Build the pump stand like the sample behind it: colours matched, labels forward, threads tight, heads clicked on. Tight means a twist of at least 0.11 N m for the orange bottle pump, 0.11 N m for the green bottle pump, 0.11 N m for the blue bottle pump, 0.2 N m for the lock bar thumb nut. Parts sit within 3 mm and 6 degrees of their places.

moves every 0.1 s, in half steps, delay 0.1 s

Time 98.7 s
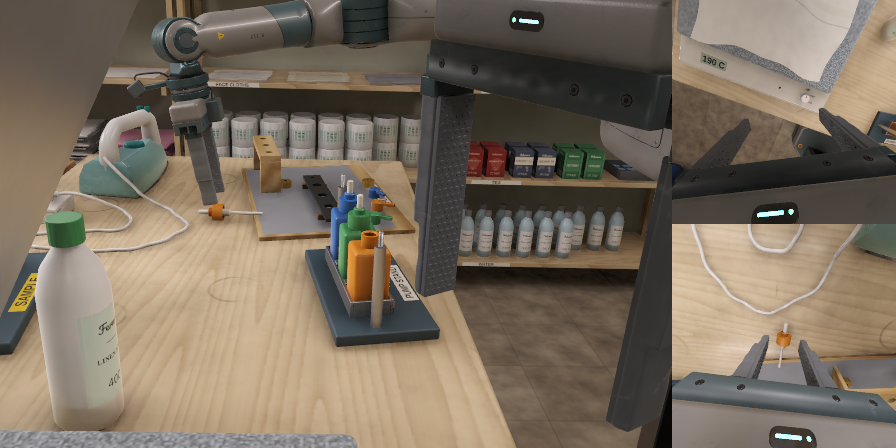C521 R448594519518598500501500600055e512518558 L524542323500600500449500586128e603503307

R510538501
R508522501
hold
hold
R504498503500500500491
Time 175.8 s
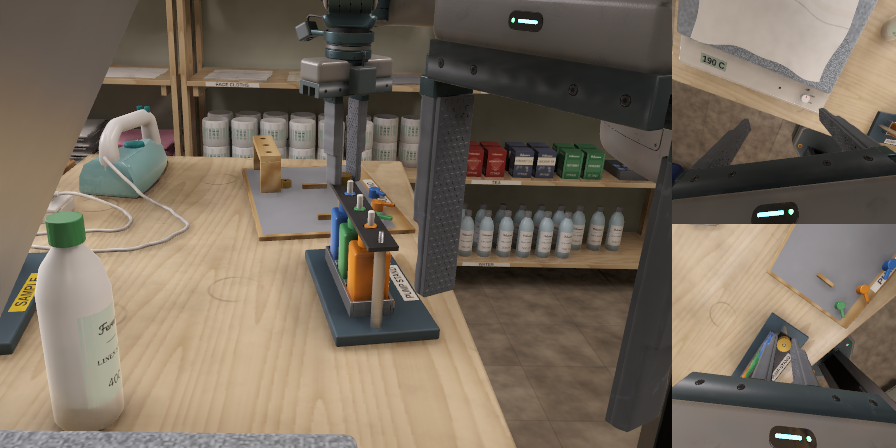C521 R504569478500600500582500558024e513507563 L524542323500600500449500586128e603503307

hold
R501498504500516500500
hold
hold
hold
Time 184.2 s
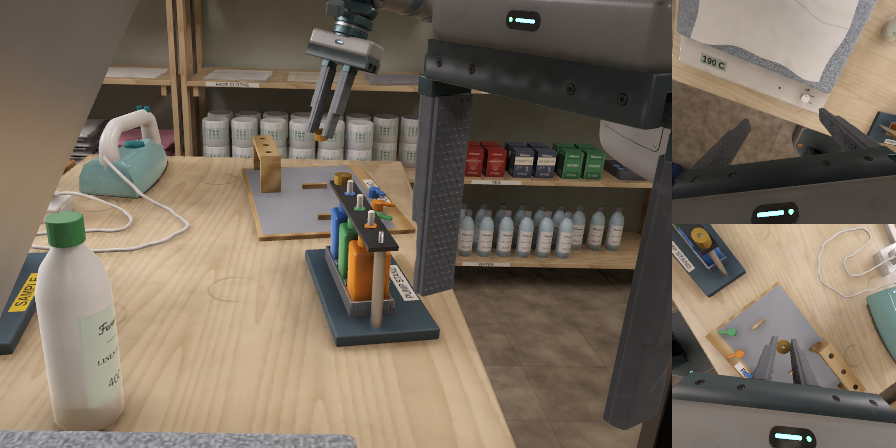C521 R494565528477595480413489548024e546507614 L524542324500600500449500586128e603504307

R535482346513422482500
R535482346509422481500
R533480345505422482500
R533480345501420482500
R533480345496420483500
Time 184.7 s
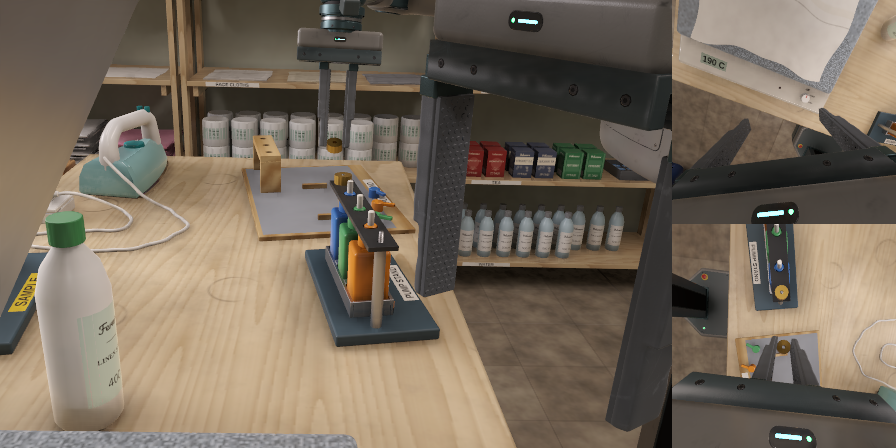C521 R501562495502598483400500492024e522503585 L524542323500600500449500586128e603504307

R535480346493422481500
R535480346489422480500e445512340
R535478346485424480500e456514336
R535478346481424481500
R533478345479426481500
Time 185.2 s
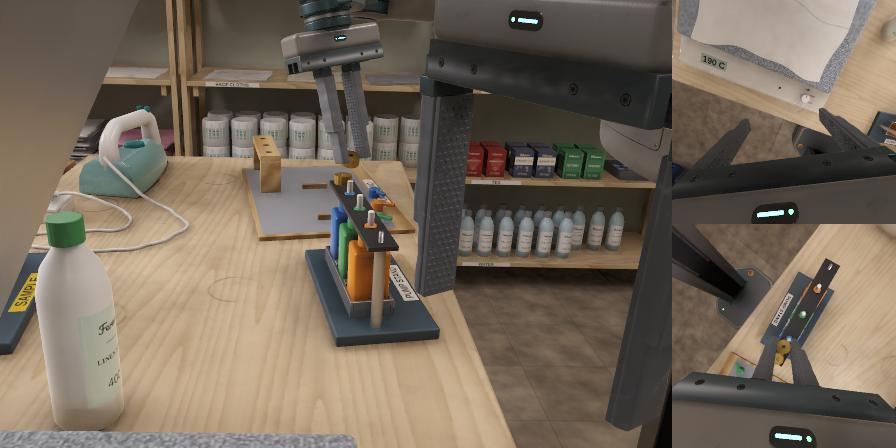C521 R508558461526595485423512438024e510505550 L524542323500600500449500586128e603503307

R533480347474426482500
R532484353472430482500
R530500369472438484500
R526518393476450486500
R519538428481466489500
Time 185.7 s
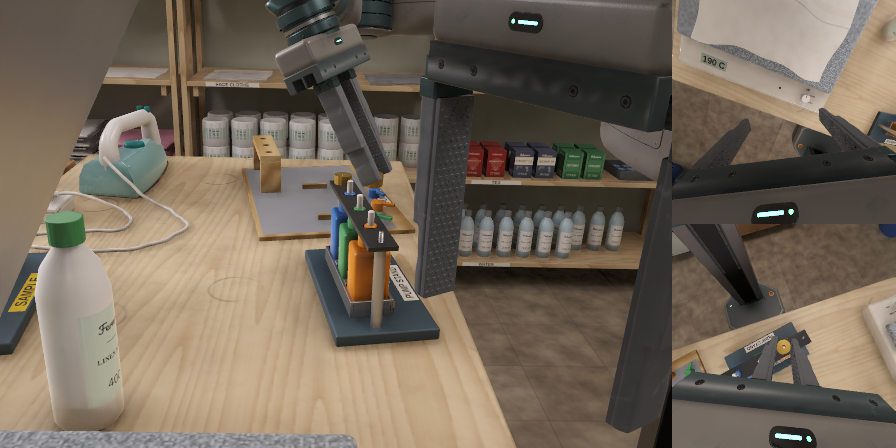C521 R514555432545588487462507408024e510510521 L524543323500600500449500586128e603503307

R510546461489482494500
R504536486
hold
R501504504500500502500
hold
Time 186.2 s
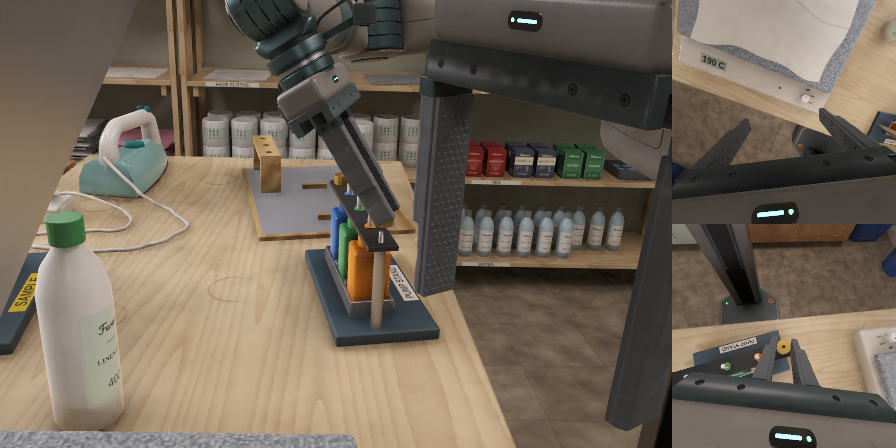C521 R516562422552585488476500403024e512517510 L524542324500600500449500586128e603503307

hold
hold
hold
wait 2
R503496505
hold
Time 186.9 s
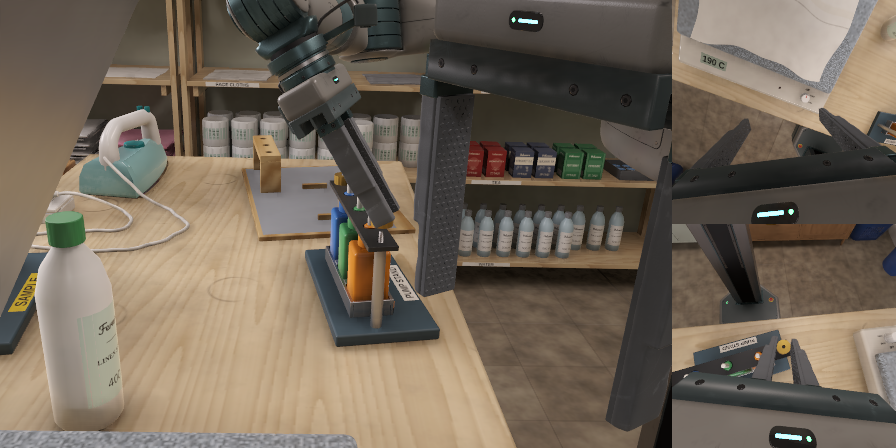C521 R516562422551585488476500403024e512516510 L524542323500600500449500586128e603503307

hold
R502498502
hold
R502502502
R504510503
R504516503
R504518503
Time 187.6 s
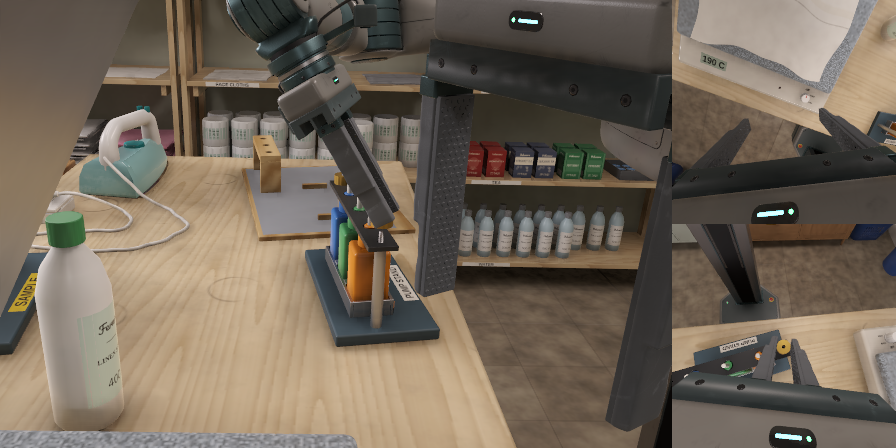C521 R516563423551585488476500403024e512517510 L524542323500600500449500586128e603503307

R502516502
R502514502
R502510502
hold
hold
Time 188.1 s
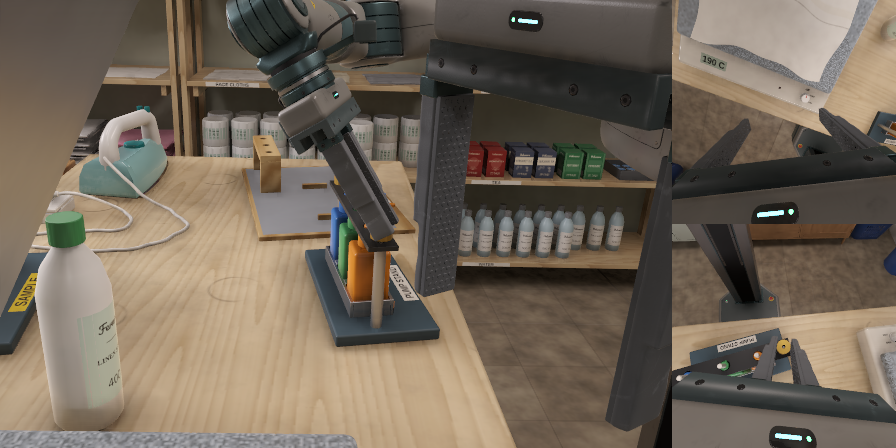C521 R516567423551585488476500403024e512519510 L524542323500600500449500586128e603503307

R504500503500500500510
hold
hold
R502496502
hold
hold
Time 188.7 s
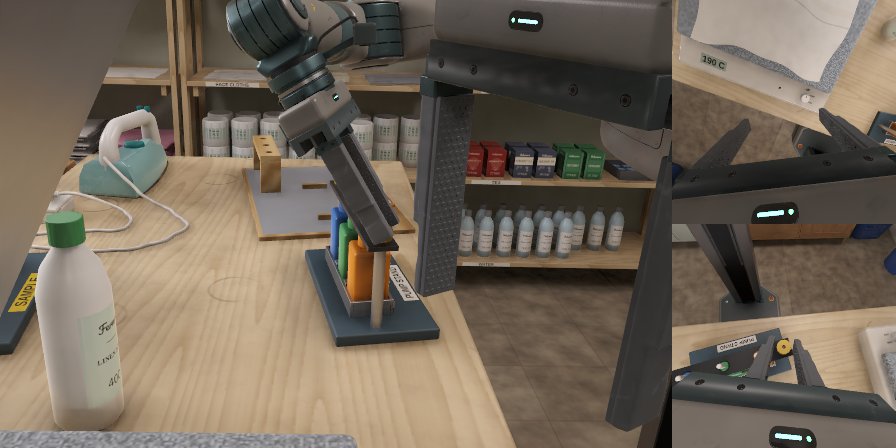C521 R516567423552585488476501403034e512519510 L524542323500600500449500586128e603503307

hold
R502498502502498516500
R500498502503492533500
R499496504499474548500
R499496506494452554500
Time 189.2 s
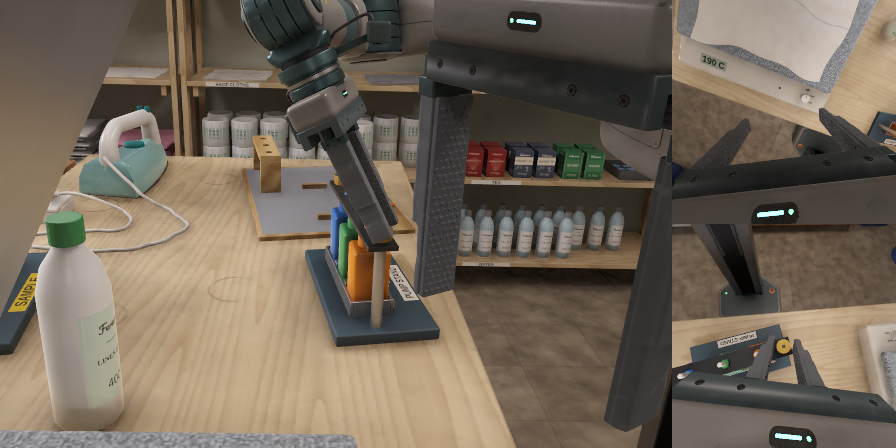C521 R515567423539592491481498402034e512515511 L524542323500600500449500586128e603503307

R497500504488428551500
R497502504489414545500
R498502502488404537500
R497502504492400529500
R499502504493394521500
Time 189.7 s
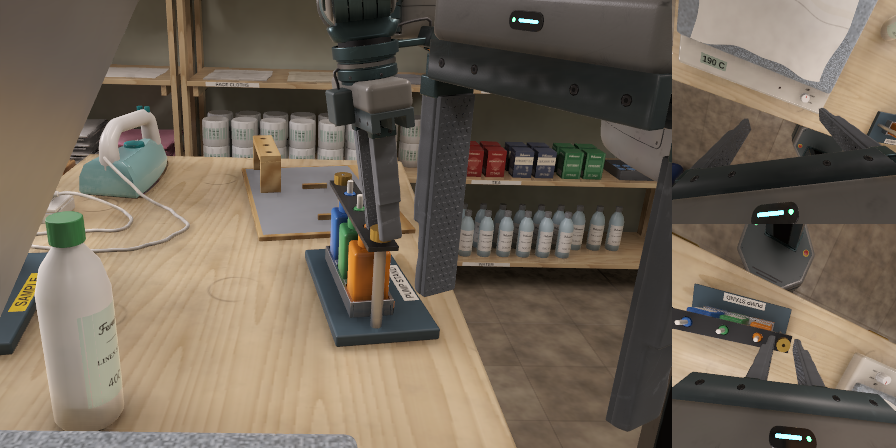C521 R515567423513599497536493407034e512509510 L524542323500600500449500586128e603503307

R500502502495390518500
R500500502496392514500
R500500502498400512500
R502500502499420508500
R502500502501440506500
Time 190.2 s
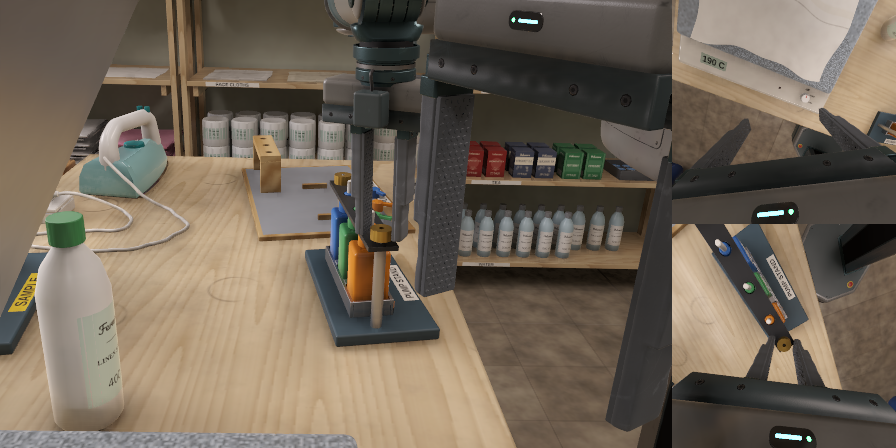C521 R514568423502600499591498459034e512507509 L524542323500600500449500586128e603503307

R502498502501464504500
hold
R504498501
hold
hold
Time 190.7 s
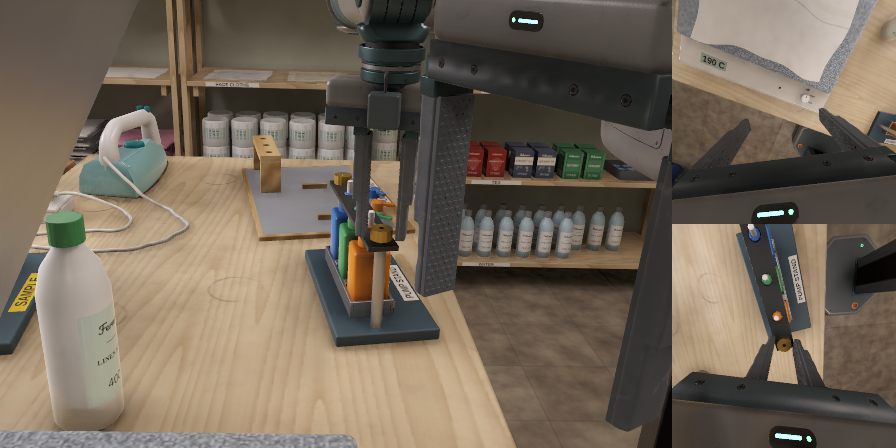C521 R514568423500600500598500479034e512506508 L524542323500600500449500586128e603503307

hold
hold
R502498502498500500484
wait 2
R504498503500500500500
R504498503500516500500
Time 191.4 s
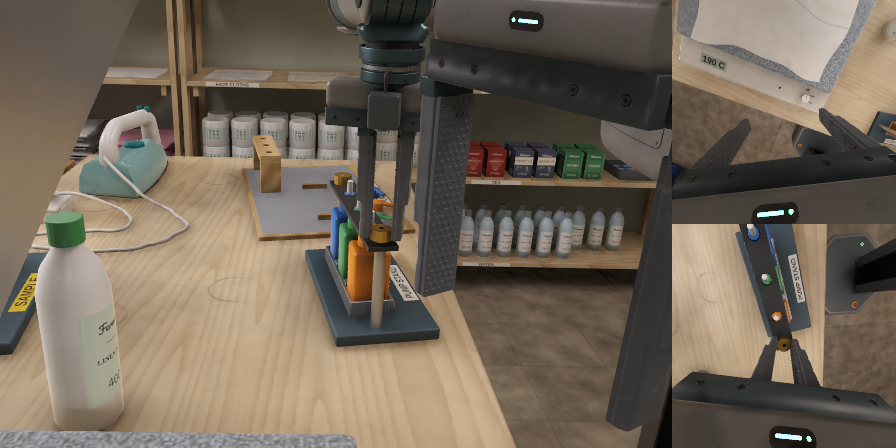C521 R514568423500600500598500479025e512507508 L524542323500600500449500586128e603503307

R504498503500542500490
R504498503500576500500
R504500503500606500500
R504500503500626500500
R504500503500636500500
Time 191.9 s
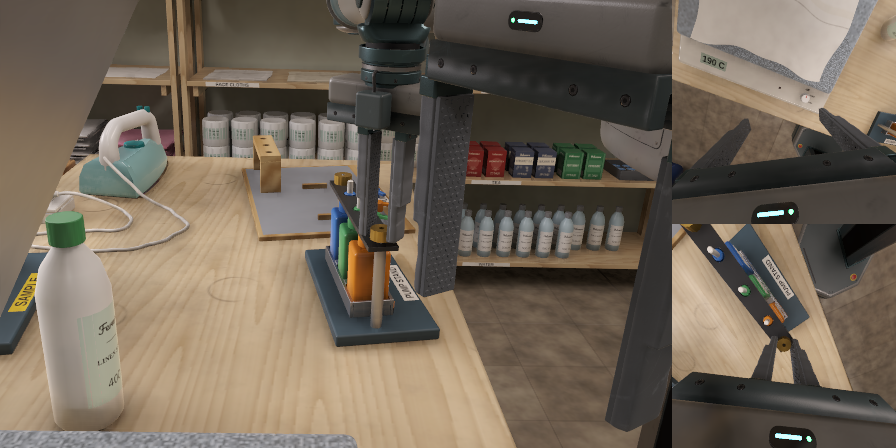C521 R514568423500600500578500438025e512506508 L524542323500600500449500586128e603503307

R504500503500640500500
R504500503500642500500
R504500503500642500500
R504500503500642500500
R502500502500640500500
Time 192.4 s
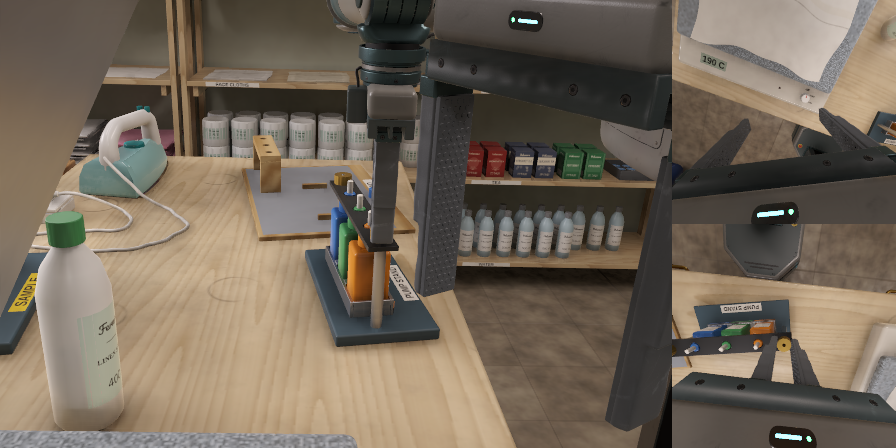C521 R514568423500600500477500403025e512506508 L524542323500600500449500586128e603503307

R502500502500640500500
R502500502500640500500
R502500502500642500500
R502500502500642500500
R502500502500642500500
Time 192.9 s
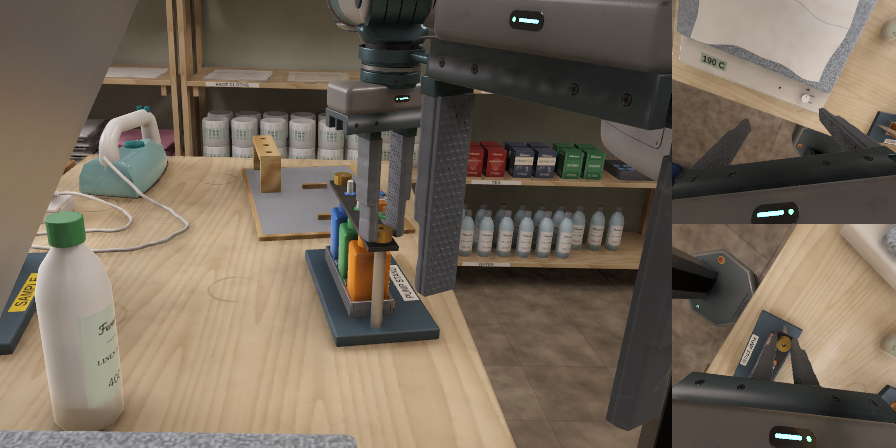C521 R514568423500600500405500470025e512505508 L524542323500600500449500586128e603503307

R502500502500640500500
R502500502500640500500
R502500502500640500500
R502500502500642500500
R502500502500642500500
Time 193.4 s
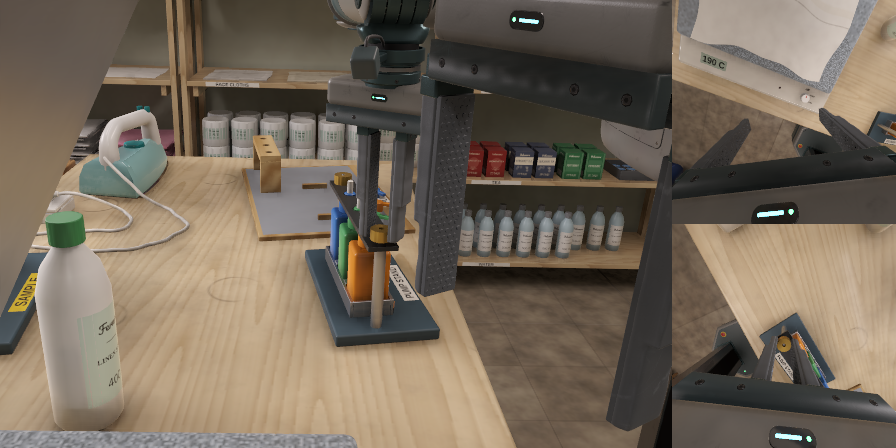C521 R514568423500600500425500567025e512505508 L524542323500600500449500586128e603503307

R502500502500642500500
R502500502500642500500
R502500502500640500500
R502500502500640500500
R502500502500642500500
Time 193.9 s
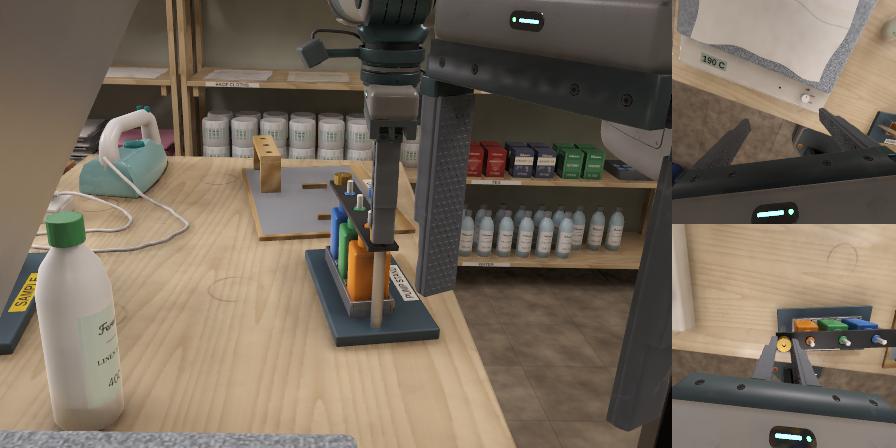C521 R514568423500600500509500600025e512504508 L524542323500600500449500586128e603503307

R502500502500644500500
R502500502500636500500
R502500502500614500500
R502500502500582500500
R502500502500546500500
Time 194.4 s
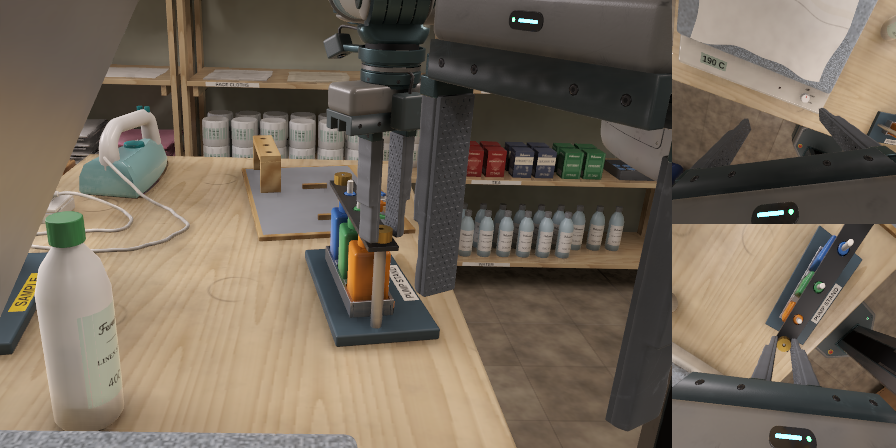C521 R514568423500600500589500545025e512503508 L524542323500600500449500586128e603503307

hold
hold
hold
R502500502500500500510
R502500502500500500509
